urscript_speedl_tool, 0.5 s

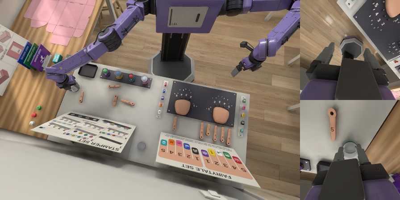R -509 961 375, 0 100 1, -96 0 -29, 43. L 480 819 410, 0 100 0, -93 0 -38, 94. Base. Camera 984, -2 96 29, 100 3 0

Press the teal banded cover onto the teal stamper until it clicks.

speedl(in_tool([0.026, -0.085, -0.069, 0.00, 0.00, -0.72]), a=5) # right
rq_move(167) # right
speedl(in_tool([0.000, 0.000, 0.000, 0.00, 0.00, 0.00]), a=5) # left
rq_move(0) # left
set_base([0.000, 0.000, 0.000])
